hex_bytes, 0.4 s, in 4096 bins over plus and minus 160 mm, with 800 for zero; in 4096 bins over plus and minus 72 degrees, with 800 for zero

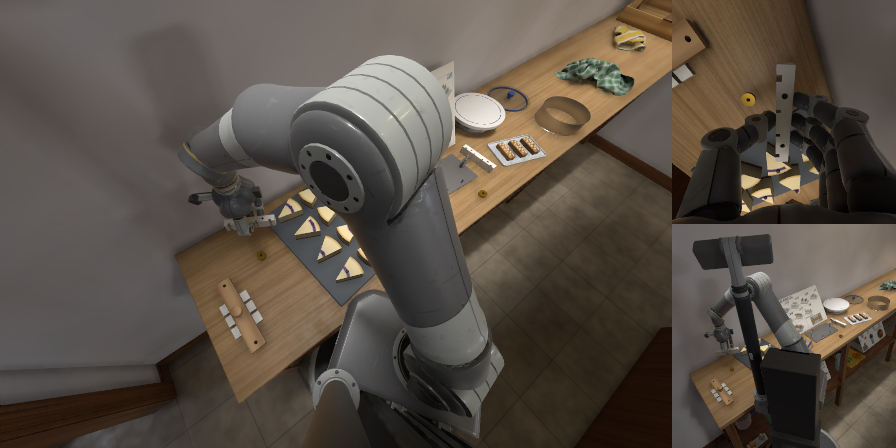R -254 636 354, -3 100 4, -14 -4 99, 16, tips 0 -21 175, 30 17 178, 0 17 178, -30 18 178. Base. Camera 755, 0 88 47, 100 0 0

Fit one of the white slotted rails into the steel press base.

3609B47E180F7F6AE1FF0800800800800800800800800800800800800800800800
